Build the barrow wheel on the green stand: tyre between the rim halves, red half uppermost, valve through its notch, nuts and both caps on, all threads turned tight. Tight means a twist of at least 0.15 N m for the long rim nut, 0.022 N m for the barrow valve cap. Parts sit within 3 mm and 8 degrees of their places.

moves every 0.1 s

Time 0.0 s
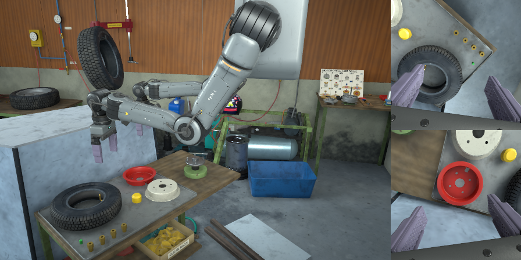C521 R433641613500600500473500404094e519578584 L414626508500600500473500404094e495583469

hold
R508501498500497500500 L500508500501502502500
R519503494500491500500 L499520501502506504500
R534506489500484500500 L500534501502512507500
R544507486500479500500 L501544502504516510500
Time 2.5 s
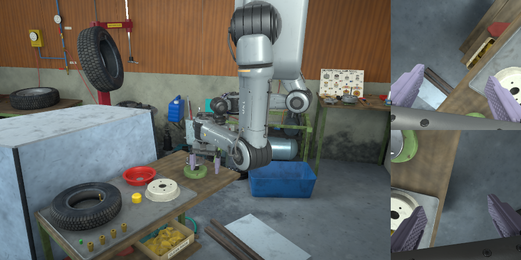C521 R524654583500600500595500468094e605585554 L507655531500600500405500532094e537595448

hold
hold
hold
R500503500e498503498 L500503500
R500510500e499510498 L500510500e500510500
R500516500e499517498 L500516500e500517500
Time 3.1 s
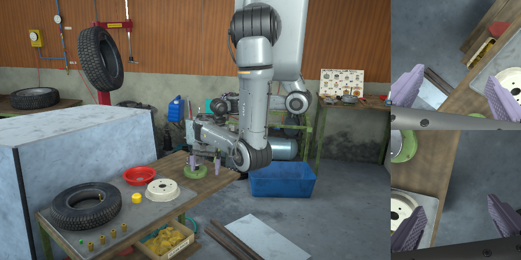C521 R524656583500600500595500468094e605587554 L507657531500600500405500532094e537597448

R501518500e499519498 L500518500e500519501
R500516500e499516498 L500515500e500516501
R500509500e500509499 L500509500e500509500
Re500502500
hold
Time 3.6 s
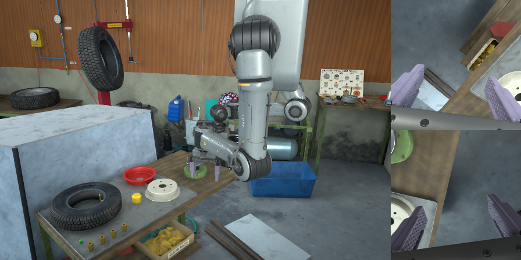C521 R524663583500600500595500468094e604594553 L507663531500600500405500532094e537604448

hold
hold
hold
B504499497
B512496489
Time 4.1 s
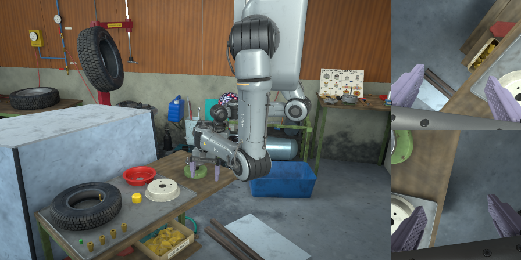C521 R524663584500600500594500467094e604594554 L507663532500600500405500532094e536603448

R498500501 B523491479
B534487469
B544483461
B551480454
B556478449
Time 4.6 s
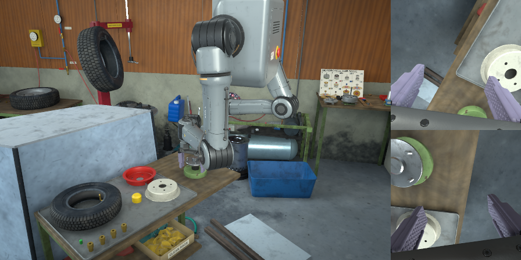C521 R517663603500600500589501454094e593594562 L492663554500600500411500545094e512603465

B558477447
L500500501 B559476446
B558477447
B555478450
B549480455
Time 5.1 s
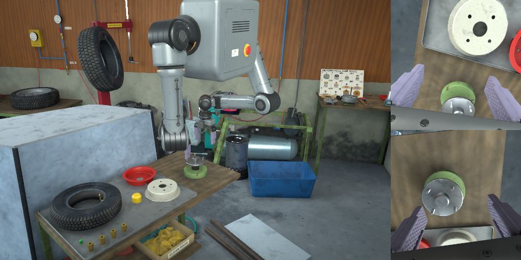C521 R511663633500600500578501437094e577594576 L476663590500600500422500562094e479603498

B542483461
L501500499 B534487469
B524492478
B513496488
hold
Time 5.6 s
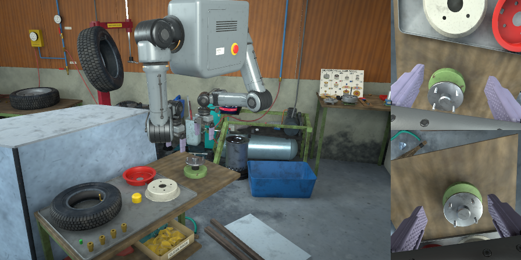C521 R510663646500600500572500430094e571594585 L472663606500600500428500569094e464603518

hold
hold
hold
hold
hold
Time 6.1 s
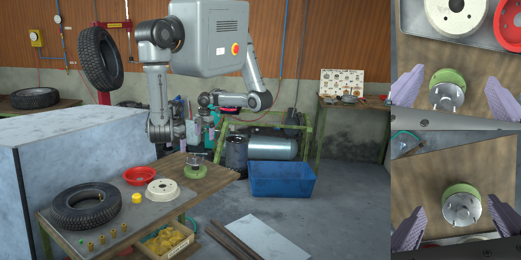C521 R511663645500600500572500431094e571594585 L473663606500600500428500569094e465603518

R489504491500498500460 L494505489500498500460
R478510480500496500460 L487510477500496500460
R469515469500494500460 L481515466500494500460
R463517464499492500500 L479517461500493500500
R460518461499492500500 L477518458500493500500
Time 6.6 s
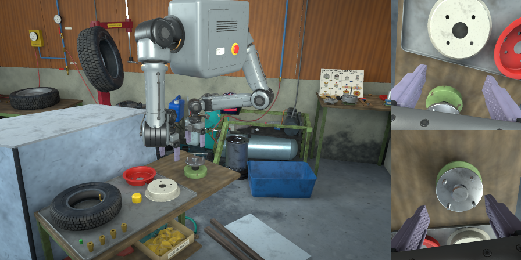C521 R495670632500600500579500438079e578596603 L464670590500600500421500562080e461602505

R460518459499492501464 L475518458500492500463
R462519460500492501500 L476519459500492500500
R461519461500492500500 L477519460500492500500
R460518460499492500500 L476518460500492500500
R461516461499492501500 L477517461500492500500
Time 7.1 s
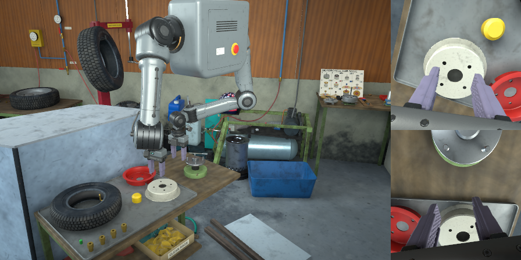C521 R476679612501600500586500450050e561601621 L451679570500600500413500550050e458596486

R469513468500494501500 L482514469500494500500
R478509479500496500500 L487510479500496500500
R490504490 L494505490
R497501496
hold
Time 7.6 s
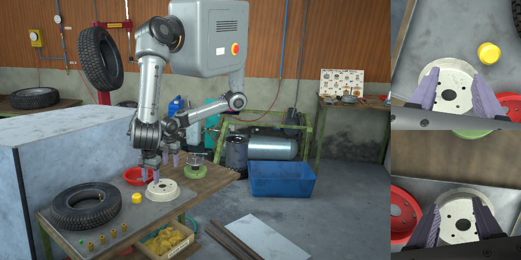C521 R466684602500600501590500455050e549603622 L445684560500600501410500544050e456592479

hold
R500508501500499501500 L500509501
R501518501 L501518501
R500525501 L500525500
R500528500 L500528500
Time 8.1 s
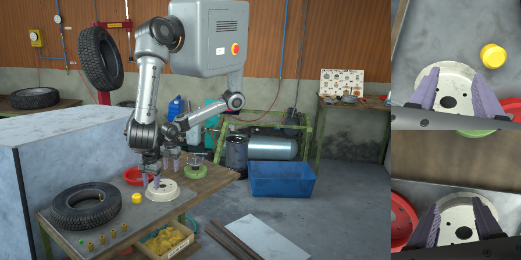C521 R466692602500600501590501456050e547603624 L445692560500600500410500544050e453593482

R500524500 L500525500
R501517501 L501517501
R500509501 L501508500
hold
hold
hold
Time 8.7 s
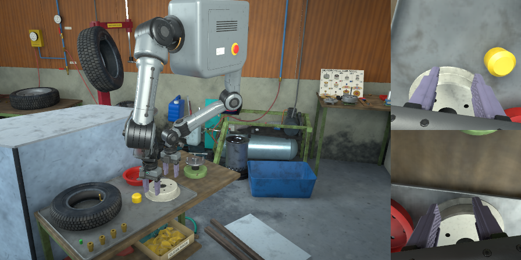C521 R466699602500600501590501456050e543603625 L446699560500600501410500544050e451595485

hold
hold
R500509499 L500509500
R501518499 L500518500499499500500
R500519500 L500520500
R499517500499500500500 L500517501
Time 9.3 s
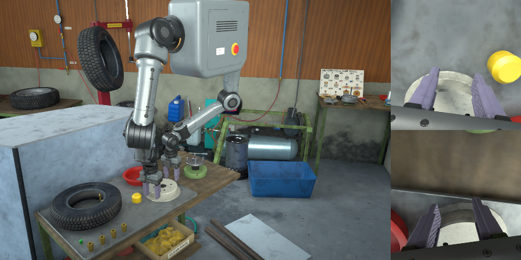C521 R466705602500600501590501456050e540603624 L446705560500600500410500544050e451596488

R498510497 L502511503
R498503494 L503503506
R497500493 L504500507
R496500492 L503500507
hold
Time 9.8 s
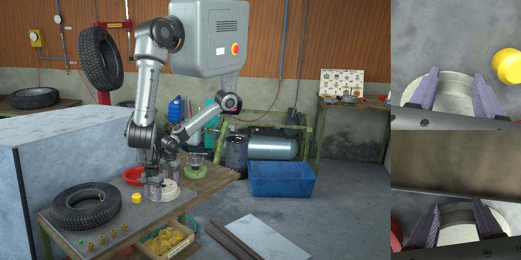C521 R465707600501600500590500456050e537603623 L447708562500600499410500543051e451597492

hold
hold
R497486495 L503486505
R498472495 L504472506
R501463499499501501500 L507463510502501500500
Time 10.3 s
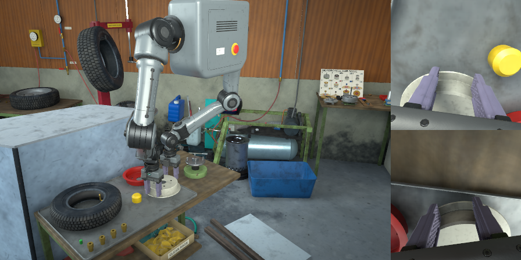C521 R466700600501600501590500456050e540603624 L447700562499600498410500543051e451597489

R506460505499502501500 L510460517502502500500
R513463513499503501500 L517464525501503499500
R519469520499504501500e537497496 L522470532501504499500
R524476524499505501500e538496493 L525475537502504499500
R525480525499505501500 L527480538502505499500
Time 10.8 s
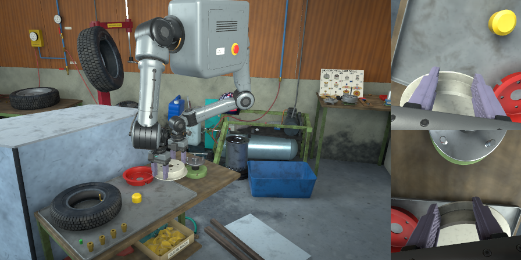C521 R477684612501600501587500451050e559602624 L456684575499600499413500549051e455598491

R526484527499505501500 L527484540502505499500
R526488528499505501500 L528488541501505499500
R527493528499505501500 L529492541501505500500
R528496528499505501500 L530495542502505499500
R528497528499505501500 L530496542502505499500
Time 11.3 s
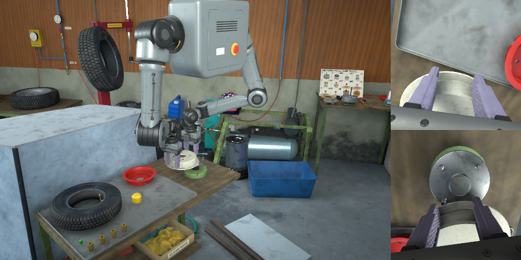C521 R494680629501600501583500444050e575597619 L470680594499600499417500556051e456602507

R528498528499506501500 L530496542502505499500
R527498529499506501500 L529497542502505499500
R526498528499505501500 L529497541502505499500
R522498523500504501500 L526496535501505499500
R516498516500503501500 L521496528
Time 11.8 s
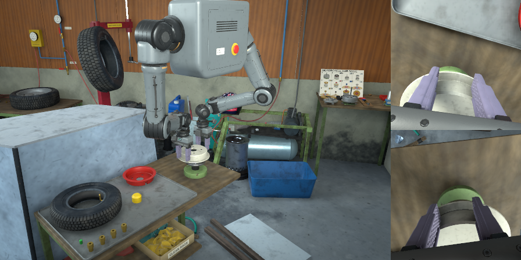C521 R510679645501600501578500437050e583594614 L483680613499600498422500563051e460603528

R506498506499502501500 L513497517502502499500
R499499499
hold
hold
R496508497 L505507506
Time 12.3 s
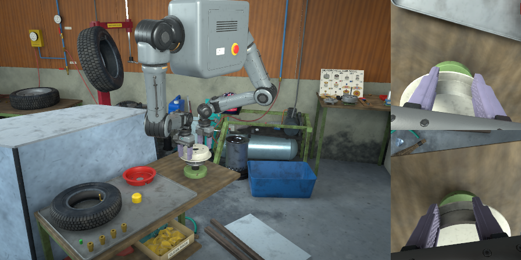C521 R511680647501600501577500436050e584593613 L484681614499600499423500564051e461603531

R495518497e498501509 L505517505
R495521497499499501500e496501509 L505519506
R495519497e496501509 L505517505501499499500
R496515497 L505514505
R496512496 L504511505
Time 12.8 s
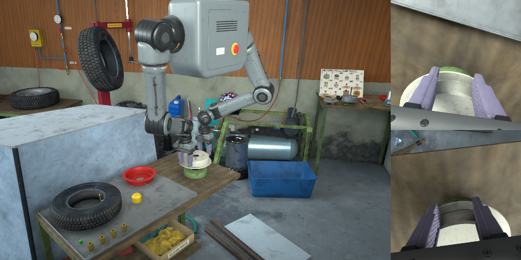C521 R511690647501600501578500437050e583593620 L484691615499600498422501563051e460602536

R495512495 L504510505
R495511496 L504509505
R496510497 L505509506
R496510496 L505508505
L504504505
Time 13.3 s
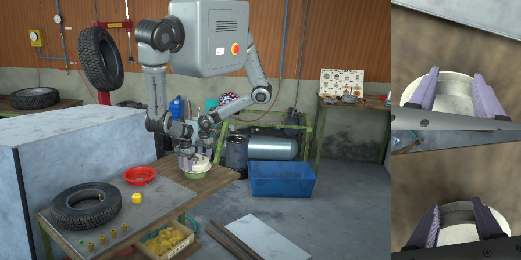C521 R511697647501600501578500437050e581594623 L484697615499600498422500563051e460602539

hold
R495500496
hold
R496500496
R498500499 L502500502
R500500502 L499500499
R503500505 L497500495
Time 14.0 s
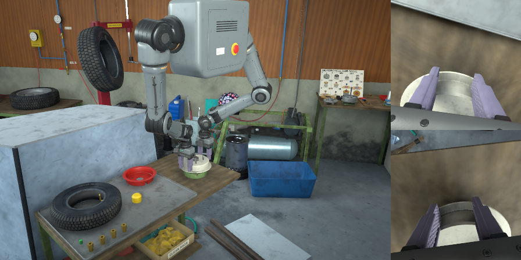C521 R511697648500600500578500437050e581594622 L484697614500600500422500563050e460602538

R505497507500500500540 L495497493
R504486505500500500540 L496486495
R501473502500500500540 L497474498
R500463499500500500540 L490468494500496500500
R499461499500500500527e500502472 L481468490500492500500
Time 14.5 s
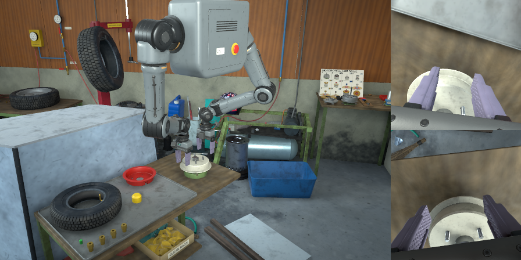C521 R513684649500600500578500437088e584593619 L480685611500600500420500560050e459603530

R500476500e492505465 L485481491500494501500
R501492500e489505465 L494494496
R501499501e489503469
Re489501472
Re490500475 L500500500
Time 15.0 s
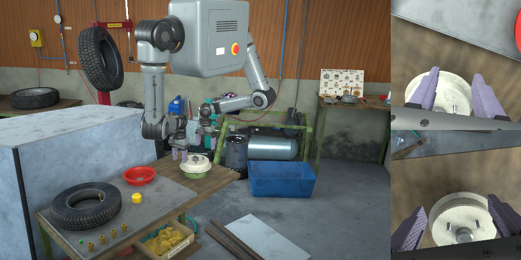C521 R513680650500600500578500437094e579595601 L477682610499600500418499557050e458603525

Re490500477
Re491500480
Re491499482
R500491499500501500500 L491499495500496500540
R500473497500502500500 L473497485500488499540
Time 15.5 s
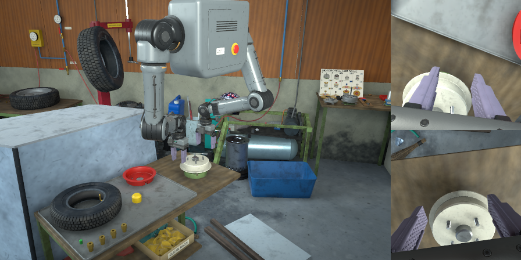C521 R513676649500600500577500436094e573594589 L474681608500600500415500553050e458603524

R499460496501503500500 L459496476500482499540
R499457494500504500500 L455496472500480500540
R500460494500504500500 L455496472500480501540
R499467495500504500500e499495487 L455495472500481501533
R500477497e501497494 L456495472500481500500
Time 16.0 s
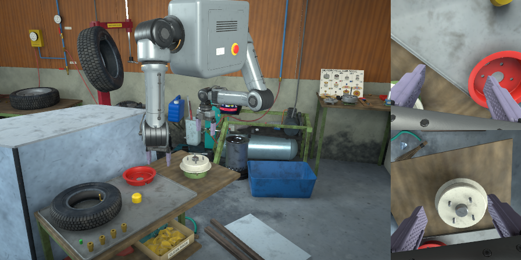C521 R512656646499600500572500431094e570591578 L449679593500600500402500518094e461603508

R500490498e500499498 L457495471500480500500
Re500500501 L458495470500480500500
R500500500 L457495470500480500500
L458496470499481501500
L458496469499481501500
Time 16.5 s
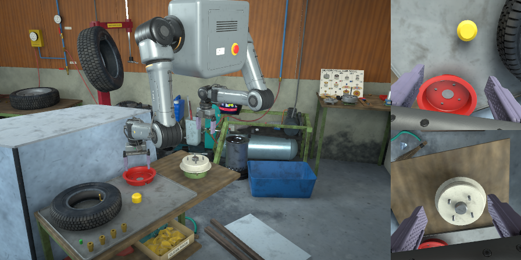C521 R512654646499600500572500431094e570591577 L425676576500600500402500480094e471601502

L458495468500480500500
L459495467500480500500
L460495467500481501500
L460495466499481501500
L461495465499480500500
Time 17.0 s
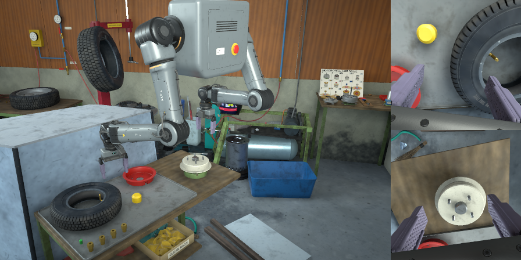C521 R512654646499600500572500431094e570591577 L402673558500600500417500445094e477602509

L461495466500480500500
L462495465500481501500
L463495465499481501500
L467495468499483500500
L475496477500487500500
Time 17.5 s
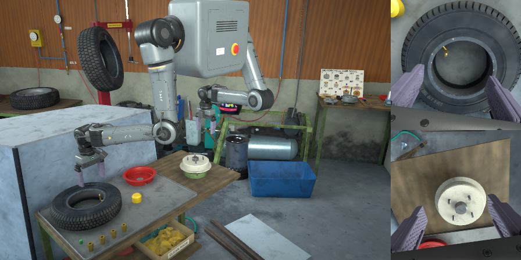C521 R512654646499600500572500431094e570591577 L384671541500600500439500421094e470603518

R500500500 L486498486500492500500
L495499494
hold
hold
L491506492
